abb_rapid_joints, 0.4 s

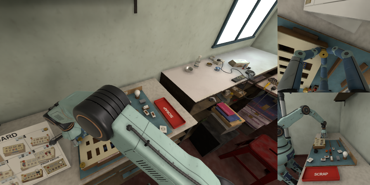R joints -42 47 75 -7 52 50, 429 410 80, -1 0 -100, 100 -7 -1, 19, tips 0 -17 146, 15 8 145, -15 10 146. Torso joints 260. Base. Camera 50 181 732, 67 -26 -70, -36 -93 0
MoveAbsJ [-42.1,46.7,75.4,-7.2,52.0,50.5], vmax, fine, tool0;
g_MoveTo 19.0;
Set_thumb [0.0,-17.4,146.4];
Set_index [15.1,8.2,145.4];
Set_middle [-14.9,9.8,145.9];
Set_torso [259.7];
Set_base [0.0,0.0,0.0];

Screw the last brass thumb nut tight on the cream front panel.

MoveAbsJ [-42.2,46.6,75.8,-7.3,51.8,36.2], vmax, fine, tool0;
g_MoveTo 27.2;
Set_thumb [0.0,-21.6,146.5];
Set_index [17.6,9.8,145.4];
Set_middle [-19.1,12.1,146.1];
Set_base [0.0,-0.1,0.0];
